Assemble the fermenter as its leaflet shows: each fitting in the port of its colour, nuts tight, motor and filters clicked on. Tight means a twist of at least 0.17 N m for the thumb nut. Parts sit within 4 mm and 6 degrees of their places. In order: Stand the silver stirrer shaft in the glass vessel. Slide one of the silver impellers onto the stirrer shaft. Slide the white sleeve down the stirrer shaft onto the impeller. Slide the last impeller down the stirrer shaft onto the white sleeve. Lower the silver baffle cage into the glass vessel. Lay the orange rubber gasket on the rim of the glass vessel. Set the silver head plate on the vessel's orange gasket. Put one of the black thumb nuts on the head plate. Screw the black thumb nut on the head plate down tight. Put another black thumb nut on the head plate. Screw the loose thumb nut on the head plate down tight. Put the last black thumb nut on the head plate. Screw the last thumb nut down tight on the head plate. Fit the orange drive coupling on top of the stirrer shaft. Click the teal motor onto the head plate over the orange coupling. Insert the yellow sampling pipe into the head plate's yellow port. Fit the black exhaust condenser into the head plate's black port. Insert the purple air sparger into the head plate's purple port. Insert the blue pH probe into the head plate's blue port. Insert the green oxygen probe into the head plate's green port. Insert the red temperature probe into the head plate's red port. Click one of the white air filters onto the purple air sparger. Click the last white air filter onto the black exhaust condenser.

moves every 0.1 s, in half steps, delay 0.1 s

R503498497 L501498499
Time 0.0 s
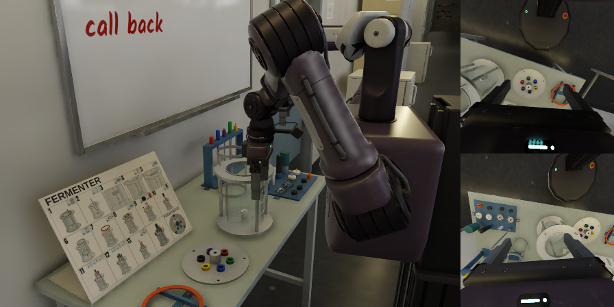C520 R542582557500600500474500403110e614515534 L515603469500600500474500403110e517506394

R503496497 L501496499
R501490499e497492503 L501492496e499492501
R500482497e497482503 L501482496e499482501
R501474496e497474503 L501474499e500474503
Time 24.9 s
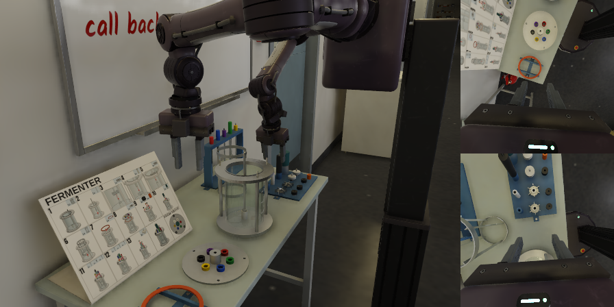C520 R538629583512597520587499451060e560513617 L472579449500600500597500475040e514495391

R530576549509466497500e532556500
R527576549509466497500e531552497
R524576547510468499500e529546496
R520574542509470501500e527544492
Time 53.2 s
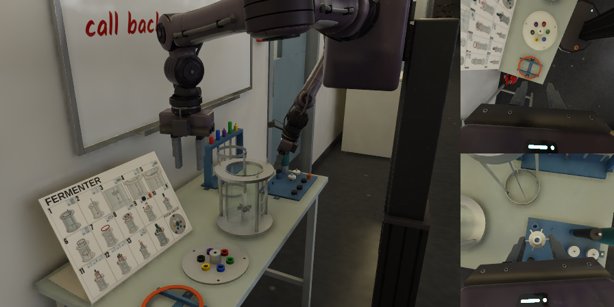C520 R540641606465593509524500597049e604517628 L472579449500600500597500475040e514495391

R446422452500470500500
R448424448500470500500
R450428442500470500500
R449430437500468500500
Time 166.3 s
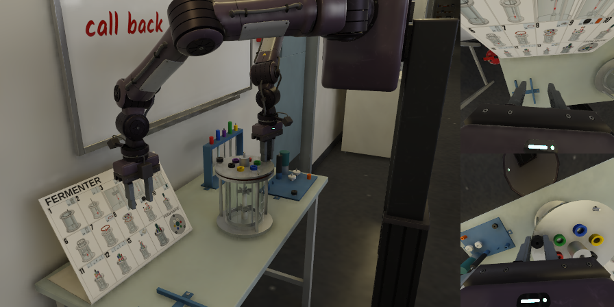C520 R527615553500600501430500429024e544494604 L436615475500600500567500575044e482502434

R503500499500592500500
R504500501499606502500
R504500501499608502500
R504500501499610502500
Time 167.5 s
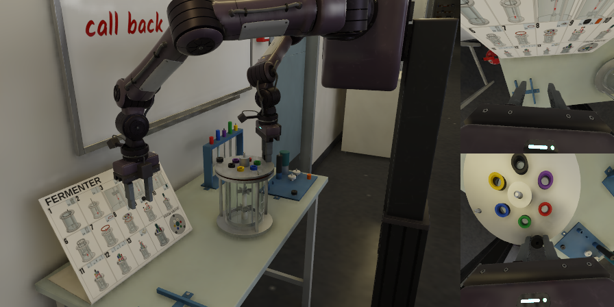C520 R527616553500600500485500599024e555511613 L436615475500600500566500575044e482502434

R504500501500610500500
R506500499500610500500
R506500499500608500500e510520499
R506500499500608500500
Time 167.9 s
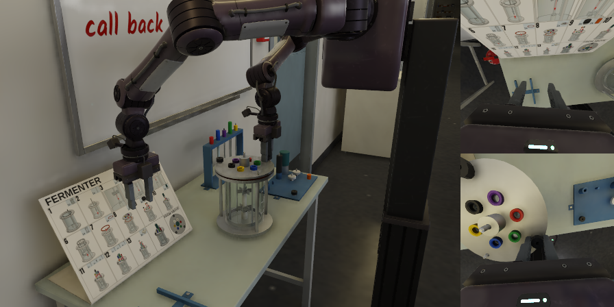C520 R527616554500600500564500577024e558518614 L436615475500600500567500575044e482502434

R506500499500610500500
R506500499500610500500
R504500498500608500500e498502499
R504500498500608500500
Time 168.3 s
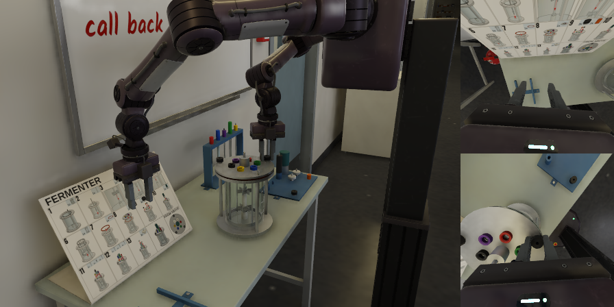C520 R527616554500600500600500505024e561523614 L436615475500600500566500575044e482502434

R503500499500608500500e497498498
R503500499500608500500e494494498
R503500499502608501500e498502499
R503500499502608501500e497498501
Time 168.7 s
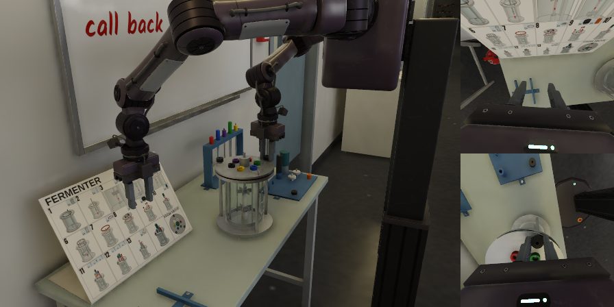C520 R527616554500600500571500430024e561521614 L436615475500600500566500575044e482502434

R503500499500610500510
R503500499500608500509e506512499
R503500499502600501500
R503500499502562501500
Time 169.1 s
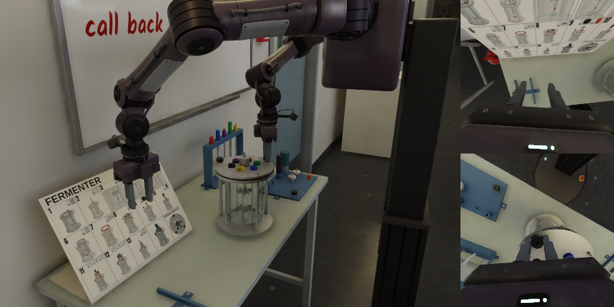C520 R527616553500600500495500400028e561523614 L436615475500600500567500575044e482502434

R504500501500522500500
hold
R502498501500492500500
R502498501500454500500
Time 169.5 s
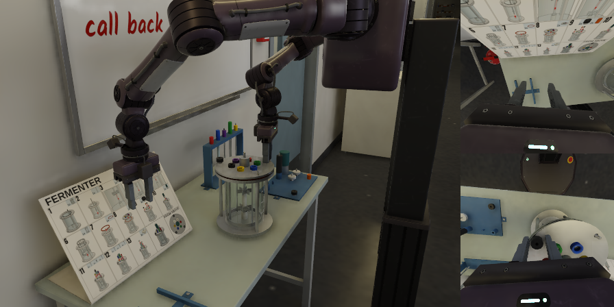C520 R527616553500600500468501405033e562525614 L436615474500600500566500575044e482502434

R502500501500412500500
R502500501499394502500e487476501
R503498499500392500500
R504498501500392500500
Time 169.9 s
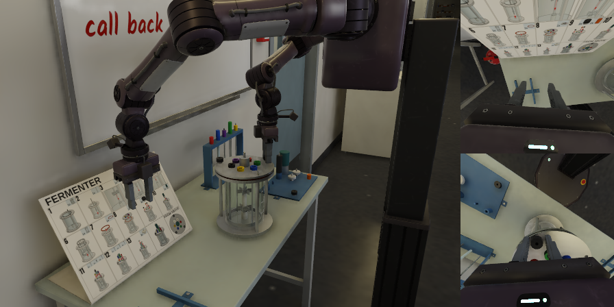C520 R527616553500600500523500403033e561522614 L436615474500600500566500575044e482502434

R504500501500392500500
R502498501500392500500e483474496
R502498501500392500500
R502498501500392500500
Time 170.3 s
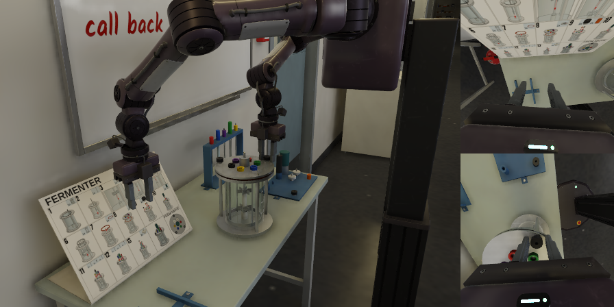C520 R527616553500600500587500451033e558517613 L436615474500600500566500575044e482502434

R504500501500392500500e483476493
R503500499500392500500
R502498501500392500500
R503498502500392500500e482470491
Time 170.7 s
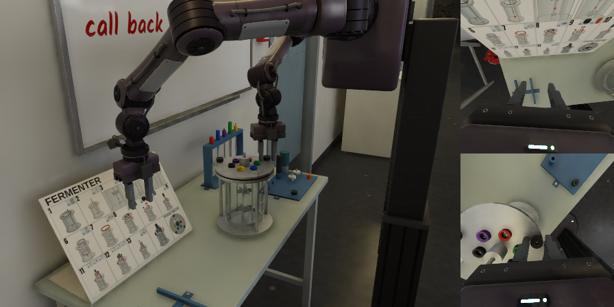C520 R527616553500600500595500532033e554511612 L436615474500600500567500575044e482502434

R502498501500392500500
R503498499500392500500
R504500501500392500500
R504500501500392500500e481470485
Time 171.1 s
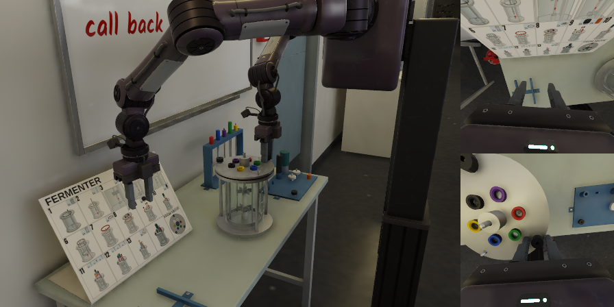C520 R527616553500600500540500592033e550505610 L436615474500600500566500575044e482502434

R502498501500392500500e486478488
R502498501500392500500e494492494
R504498501498392499500e502500501
R503498502498392499500e500496500
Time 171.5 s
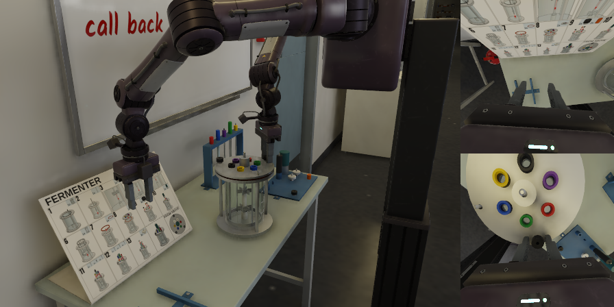C520 R527616553500600501459499591033e548501608 L436615474500600500567500575044e482502434

R503500502500392500500e502504501
R502500501500392500500e498500499
R502500501500392500500e500502500
R503498499500392500500e502504504
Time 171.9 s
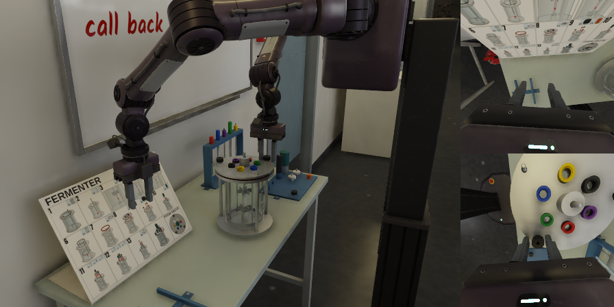C520 R527616553500600500405500531033e548501608 L436615474500600500566500575044e482502434

R504498501500392500467e500500500
R502498501500392500500
R502500501500400500500
R503500499500438500500
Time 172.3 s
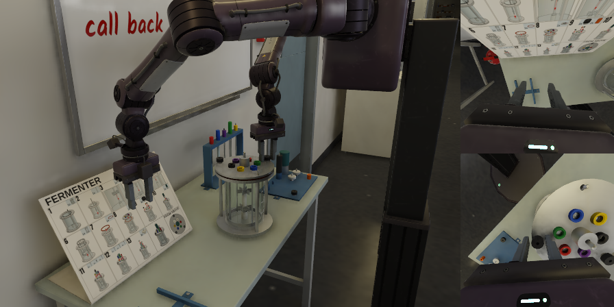C520 R527616553500600500413500451032e547500608 L436615474500600500566500575044e482502434

hold
hold
R504500501500500500500
hold
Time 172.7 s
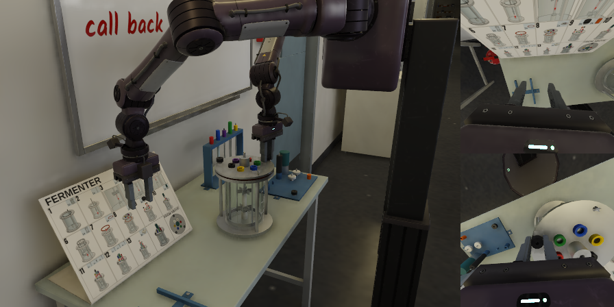C520 R527616553500600500430500429024e546497606 L436615475500600500566500575044e482502434

hold
R503500499500546500500
R503500499500592500500
R503500499500608500500
R504500501500604500500
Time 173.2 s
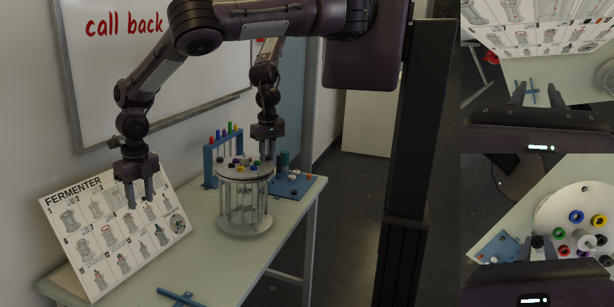C520 R527616553500600500406500466024e547500608 L436615475500600500567500575044e482502434

R504500501500578500500
R504500501500550500500
R504500501500538500500
R504500501500536500500
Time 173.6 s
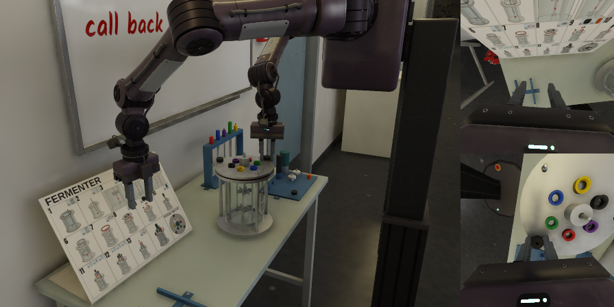C520 R527616553500600500402500519024e550505610 L436615474500600500566500575044e482502434

R504500501499536502500
R504500501499542502500
R504500501500566500500
R504500501500592500500e509518504
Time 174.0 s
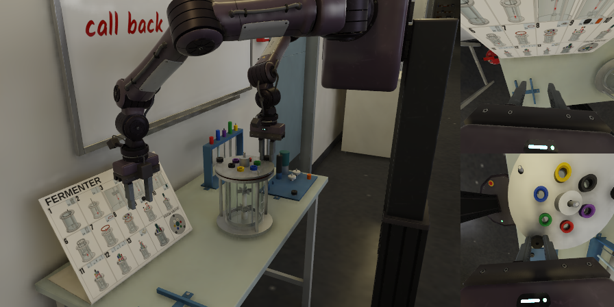C520 R527616553500600500413500550024e552508612 L436615474500600500566500575044e482502434

R504500501500606500500
R504500501500604500500
R504500501500578500500
R504500501500550500500
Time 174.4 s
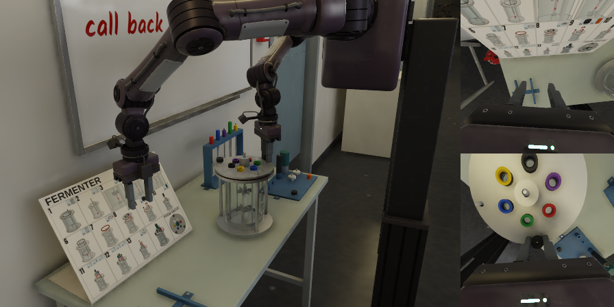C520 R527616553500600500471500596024e555513613 L436615474500600500566500575044e482502434

R504500501502538501500
R504500501502536501500
R504500501500536500500
R504500501500540500500
